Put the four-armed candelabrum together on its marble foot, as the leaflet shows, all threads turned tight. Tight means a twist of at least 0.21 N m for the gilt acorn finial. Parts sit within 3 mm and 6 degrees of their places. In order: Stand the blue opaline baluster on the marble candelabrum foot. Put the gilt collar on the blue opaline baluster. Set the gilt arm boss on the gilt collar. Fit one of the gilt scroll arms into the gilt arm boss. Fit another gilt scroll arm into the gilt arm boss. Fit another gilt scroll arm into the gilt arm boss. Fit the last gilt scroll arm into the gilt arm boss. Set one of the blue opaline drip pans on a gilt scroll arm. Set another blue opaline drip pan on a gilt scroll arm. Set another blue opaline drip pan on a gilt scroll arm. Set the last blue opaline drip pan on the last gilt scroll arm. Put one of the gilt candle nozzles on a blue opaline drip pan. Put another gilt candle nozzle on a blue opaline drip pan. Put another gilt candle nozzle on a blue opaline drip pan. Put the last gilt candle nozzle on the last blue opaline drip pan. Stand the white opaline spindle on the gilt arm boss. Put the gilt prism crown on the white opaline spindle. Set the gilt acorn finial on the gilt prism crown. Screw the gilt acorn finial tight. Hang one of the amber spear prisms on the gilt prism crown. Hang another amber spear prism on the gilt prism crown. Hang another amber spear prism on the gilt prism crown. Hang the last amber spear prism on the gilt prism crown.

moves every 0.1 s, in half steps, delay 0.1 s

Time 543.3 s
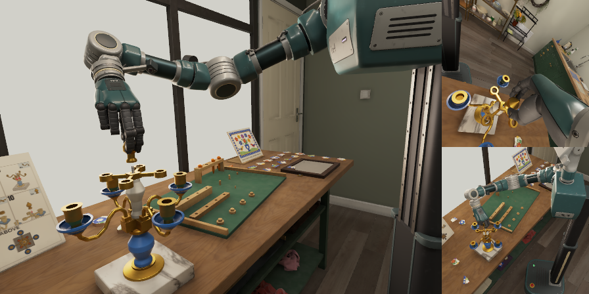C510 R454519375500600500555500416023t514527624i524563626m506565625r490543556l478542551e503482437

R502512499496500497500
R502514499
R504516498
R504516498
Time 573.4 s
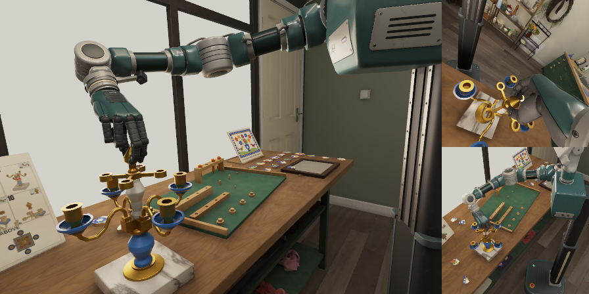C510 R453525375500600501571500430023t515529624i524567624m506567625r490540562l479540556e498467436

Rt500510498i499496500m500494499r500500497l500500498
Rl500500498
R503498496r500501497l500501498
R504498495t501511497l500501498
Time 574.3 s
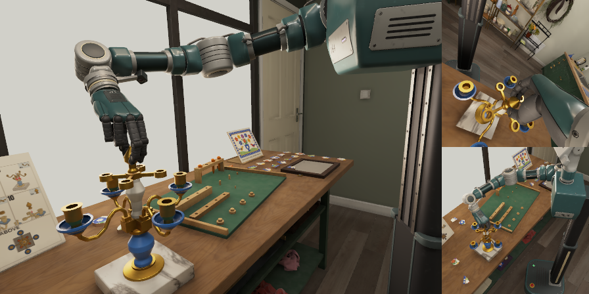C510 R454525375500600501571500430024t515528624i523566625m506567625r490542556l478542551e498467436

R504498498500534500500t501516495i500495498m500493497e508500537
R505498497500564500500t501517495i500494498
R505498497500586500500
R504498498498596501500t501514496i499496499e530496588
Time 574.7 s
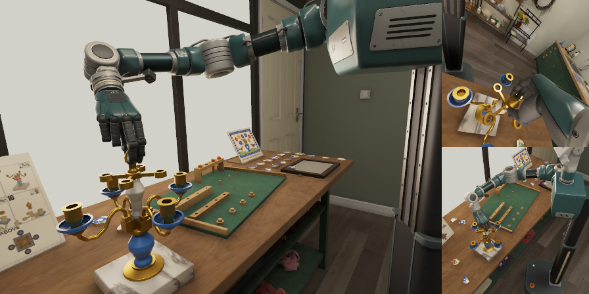C510 R454525375501600501545501411023t514528624i524565625m507567625r490543556l478542551e502468449

R503498496499596503500t502516496i499495499
R503498496501592502500m499492497
R502498495498584501500t503516495
R502498495498576501500
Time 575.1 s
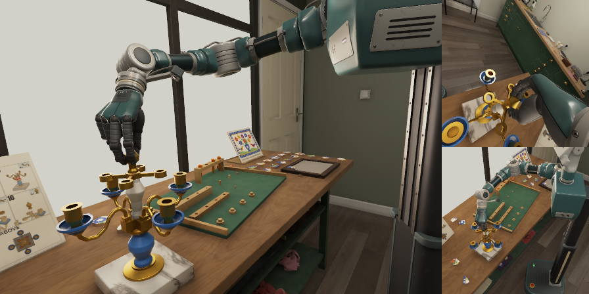C510 R454525375501600501477501403023t514528624i524566625m506567625r490543556l478542551e507463462

R501498497500572500500
R501500497500572500500t503513497i499496499m500493498e503494505
R503500496500574500500t503511497m500494498
R501500497500580500500t503514497m500493498
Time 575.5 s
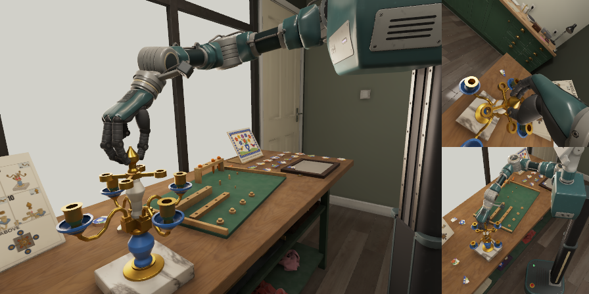C510 R454525375501600501431501428023t515528624i524566625m506567625r490543556l478542551e508461464

R501500497502590499500t503515495i499494498m500492497
R501500497502600499500e478524449
R501500497500604500500
R501500497503606501500t502515496
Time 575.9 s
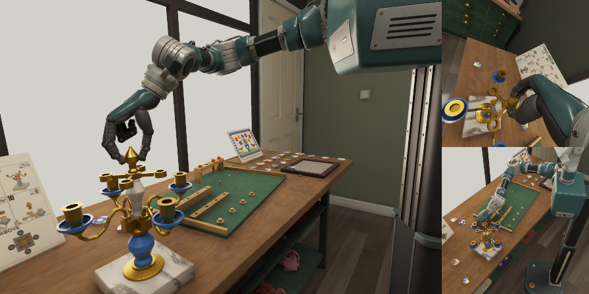C510 R454525374501600500401501487023t515528624i524566625m506566625r490543556l478542551e504466454

R501498497502606499500e473524410
R501498497502598499500
R502498499502578499500
R502498499504556498500
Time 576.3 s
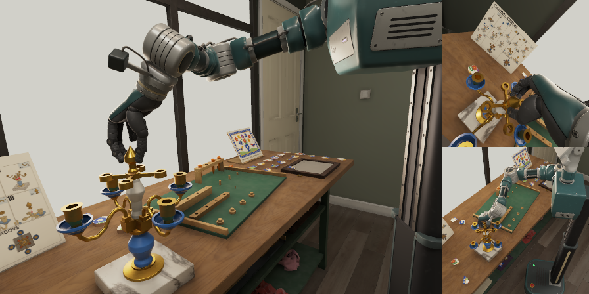C510 R454525374500600500417500556023t515528624i524566625m506566625r490543556l478542551e500472438

R502498499504530498500
Rt503514496i499495499m500494498
Rt503516496m500493498
Rt503512497i499496499m500494498
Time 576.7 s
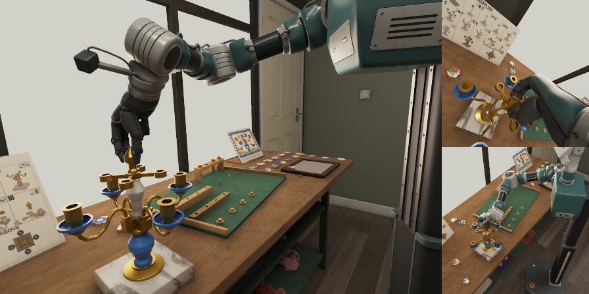C510 R454525374501600501429500571023t515528624i524566625m506567625r490543556l478542551e499473434

Rt502510497m500495498
hold
R501500502
Ri499496499
Rt502512497
hold
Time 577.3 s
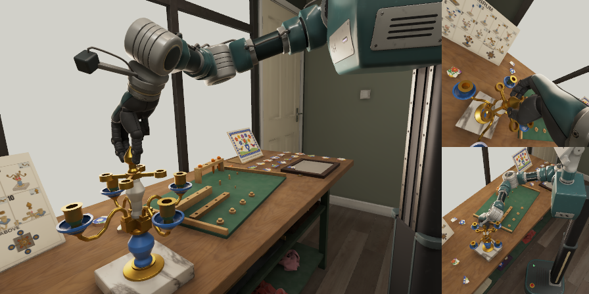C510 R454525374501600501429500571023t515528624i524566625m506566625r490543556l478542551e499473434

hold
Rt501508498i499498499m500497499
Rt500502500i500499500m500499500
Rt500499500i500501500m500501500
Rt500499500i500502500m500502500
Rt500499500i500502500m500503500
Rt500498500i500503500m500503500
Rt500497500i500503500m500503500
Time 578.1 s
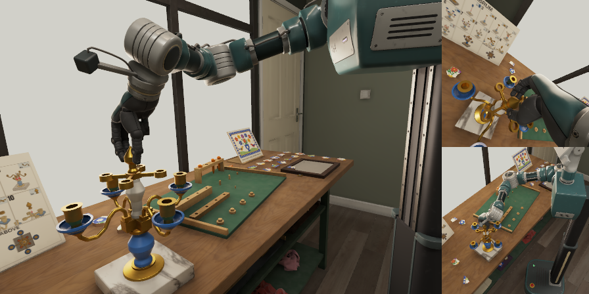C510 R453525375501600501429500571029t515525624i524568625m506569625r490543556l478542551e499473434

hold
Rr500499502l500499501
Rt500499500i500502500m500501500r500498504l501498503
R503498496500492500500t500499500m500501500r500497505l501498505
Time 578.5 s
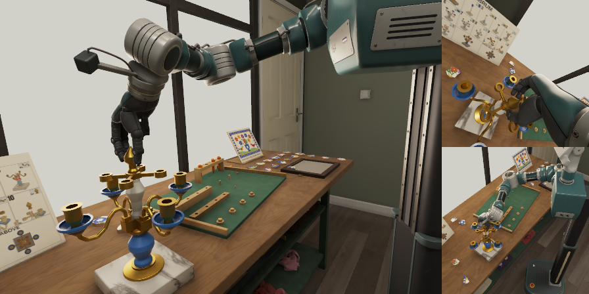C510 R454525375501600501429500571034t515522624i524571625m506571625r490542558l478540552e499473434

R503498496500466500500r500499506e501486529
R502500499500440500500t500499500
R503500501500420500500m500501500r500501503l500500502e511474573
R503498501498408501500r500500502
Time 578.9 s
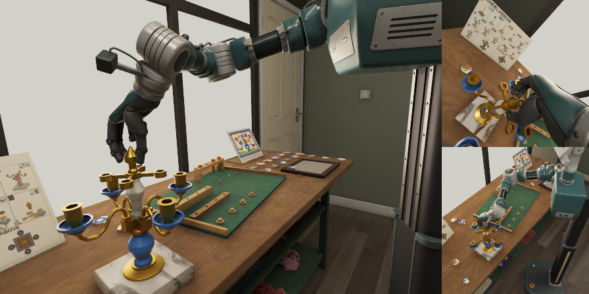C510 R454525374501600502407501538036t515521624i524572625m506572625r490541564l479539557e500469444

R503498501498404501500l500500502e524472585
R504498498500404500500r500499502l500500502
R503496496500402500500
R503498496498406501500
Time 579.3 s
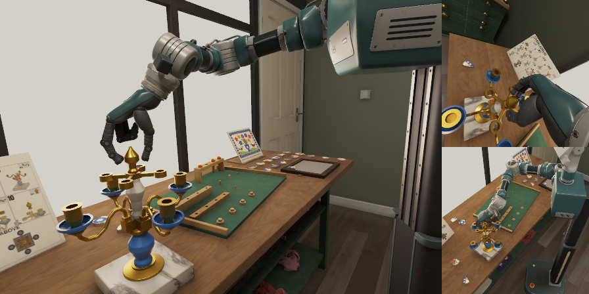C510 R454525375501600502405502468037t515521624i524572625m506573625r491540566l478539559e506464459

R501498497497414499500e513464534
R501498497497422499500
R499496498498428501500
R499498498500430500500
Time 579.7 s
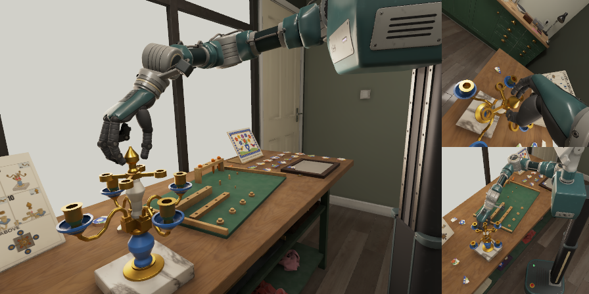C510 R454525375501600501440501420037t515521624i524572625m506573625r490540566l478539559e507458464

R499496498500430500500
R503498496500424500500e498558479
R503500496500416500500
R504502498500410500500
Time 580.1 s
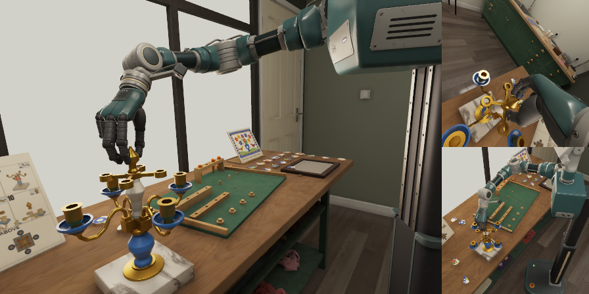C510 R454525375501600501492501400037t515521624i524572625m506573625r490540566l478539559e506467459

R501500497500406500500
R503502496500404500500
R503500496500404500500
R503498496500416500500
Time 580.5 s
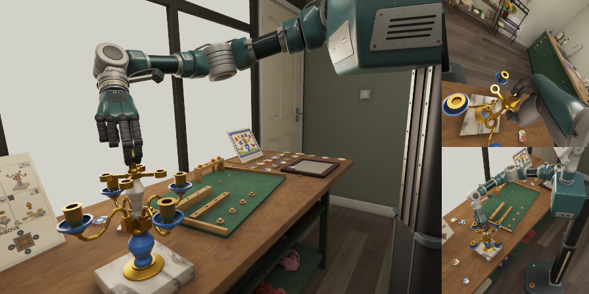C510 R454525375501600500558500419037t515521624i524572625m506573625r490540566l478539559e500469441

R503498496501434502500e479476421
R502498499503460501500
R501498502503484501500
hold
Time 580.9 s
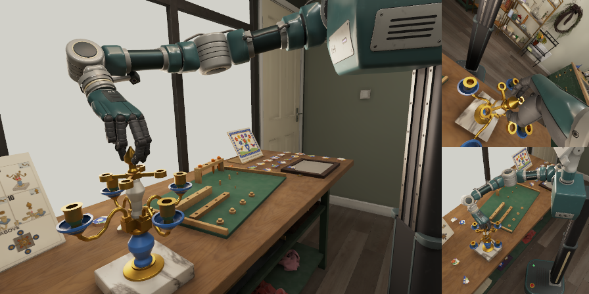C510 R453524375501600500581500442037t515521624i524572625m506573625r490540566l478539559e497466431

R503500501
Ri500501500
Rt500506500i500496500m500495500
R504500495t500511500i500490500m500489500
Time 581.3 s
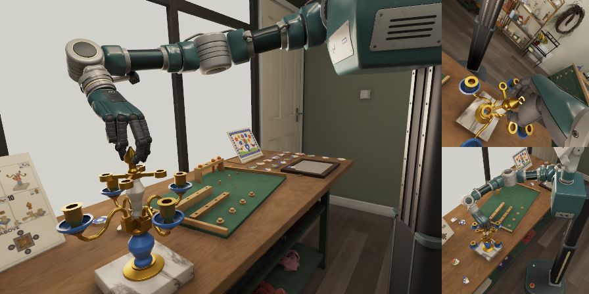C510 R453525375500600500581500442035t515522624i524572625m506572625r490540566l478539559e497466431

R504500495501500502500t500511500i500490500m501489500
Rt500501500i500502500m500501500
Rt500507497i499501499m500500498r500501498l500500499
Rt501514495i499498498m500496497r500500497l501500497
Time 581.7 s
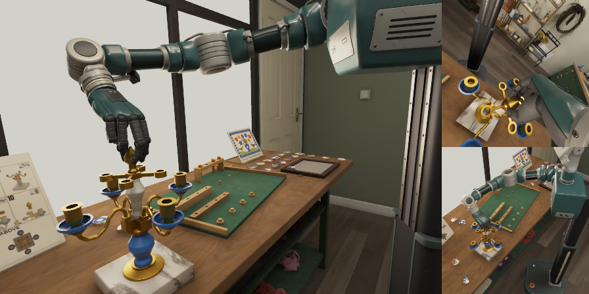C510 R453525375500600501581501442026t515527624i524568625m506567625r490540566l478539559e497466431

Rt501516495i499494498m500494497
R504498498500518500500i499494499m500493498r500500497l501501497
R504498500500548500500r500500497
R504498500500574500500l500500498e519510580
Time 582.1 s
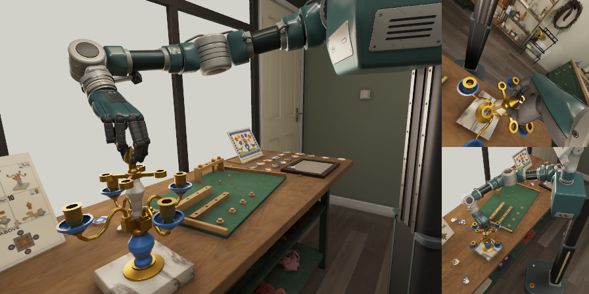C510 R453525375500600501571501429023t515528624i524566624m506567624r491540562l479540555e498467436

R504498498500592500500r499500497l500500498
R504498498498602501500t502515496l500500498e533500598
R502498499498604501500r500501497l500501498
R501498497498594501500
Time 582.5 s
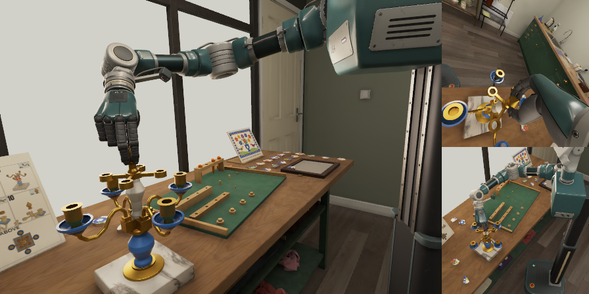C510 R454525375501600501507501400023t515529624i524567625m506567625r490540559l479540553e505467456

R503498496499582503500e519468549
R501498497499574503500m499492497r500501499l500501499
R501498497500572500500e505472518
R501498497499572498500t502513497r499501499l500501499
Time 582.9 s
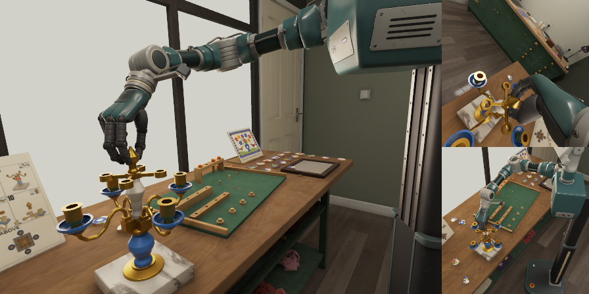C510 R454525375500600501452501413023t515529624i524567625m506567625r490541557l478542552e508460464

R501500497500572500500t501509498i500496499m500495498r499501499
R501500497500578500500
R501500497500586500500r500501499
R501500497500594500500
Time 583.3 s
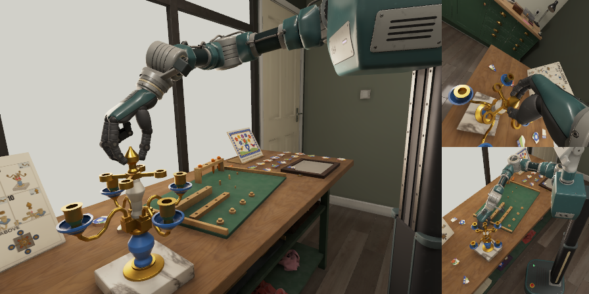C510 R454525375501600501412501453023t515529624i524567625m506567625r490542556l478542551e507462462

R499500498500600500500t501510497i499496499
R498500496500604500500t501512497i499495499m500494498
R499500498503604501500t502514496i499494499e472524413
R499498498503592501500t502515496m500494498
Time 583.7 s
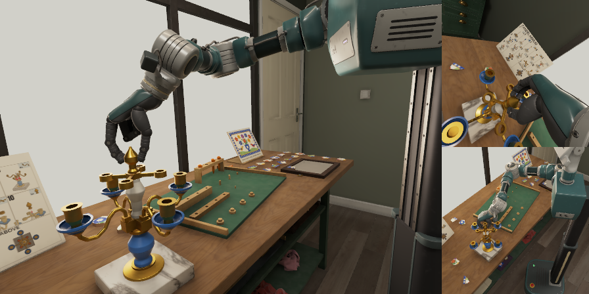C510 R454525375501600500403501526023t515528624i524566625m506566624r490543556l478542551e501468448

R499500498502572499500
R500498500500546500500
R500498500502522499500
R500500500502506499500
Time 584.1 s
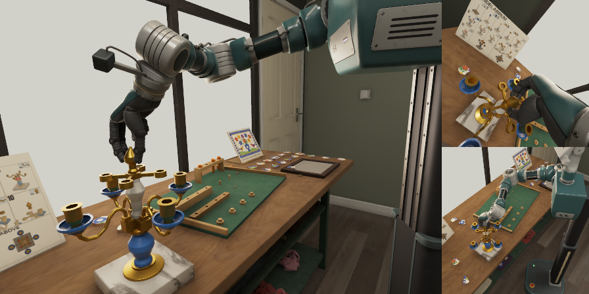C510 R454525374501600501419500559023t515528624i524566625m506566624r490543556l478542551e500471438

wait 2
Rt501508498i499497499m500497499
Rt499500500i500499500m500499500
Rt500499500i500501500m500501500
Rt500499500i500502500m500502500
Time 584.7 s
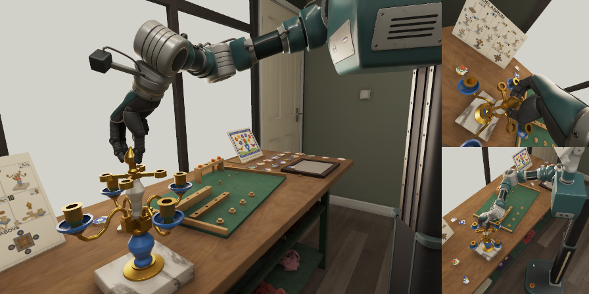C510 R454525375501600501419500559025t515526624i524566625m506566625r490543556l478542551e499471438

Rt500499500i500503500m500503500
Rt500498500i500503500m500503500
Rt500496500i500504500m500504500r500500503l501498502
Rt500496499r500499504l500499503
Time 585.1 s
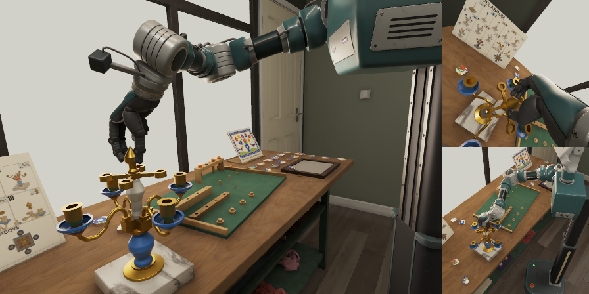C510 R453525375501600501419500559031t515524624i524569625m506570625r490543556l478542551e499471438

Rt500497500r500498507l501498505
Rt500499500i500501500l500499504
R504498498500484500500r500501503e500488513
R504498498500456500500m500501500r500500502l500500502
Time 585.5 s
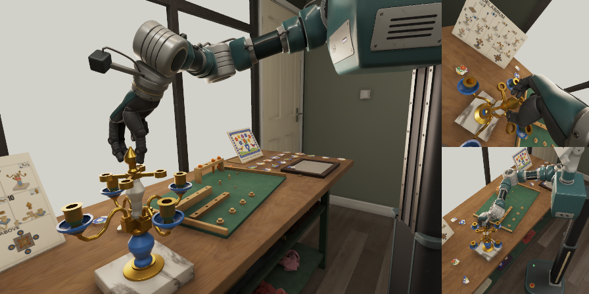C510 R453525375501600501419500558037t515520624i524572625m506572625r490541563l478540556e499470439

R504500500500430500500r500500502
R503500501500412500500l500500502e519478576
R502498499498402501500r500499501
R502498499498398501500r500499501e527476574
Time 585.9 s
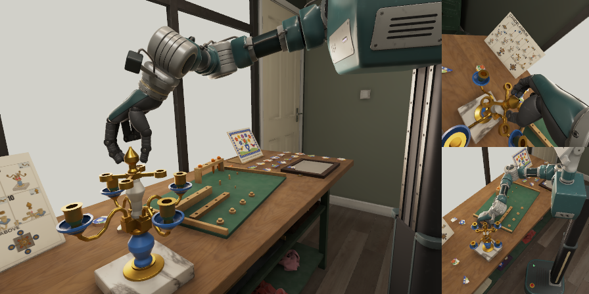C510 R454525375501600502400501507037t515520624i524572625m506573625r490541565l478540559e503466454

R502498499498402501500l501499501
R503498496500408500500e518470543
R503498496499414498500e506456524
R501498497497424499500
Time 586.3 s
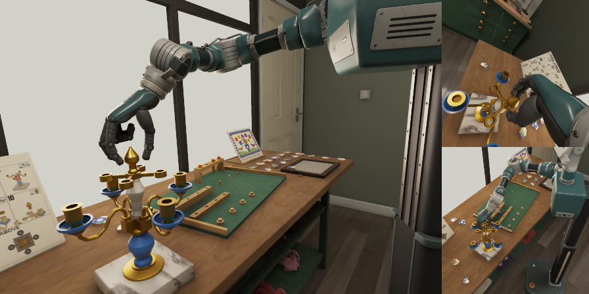C510 R454525375501600502420502441037t515520624i524572625m506573625r490540566l479539560e507459463

R498496496498430501500
R499496498498432501500
R501498497500430500500
R503500496500428500500e495560473
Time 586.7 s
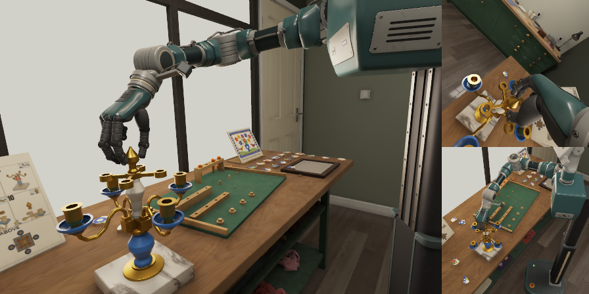C510 R454525375500600501460501408037t515520624i524572625m506573625r490540566l479539560e507460462

R503502496500422500500
R502504499500412500500
R501500497500402500500
R503500496500398500500
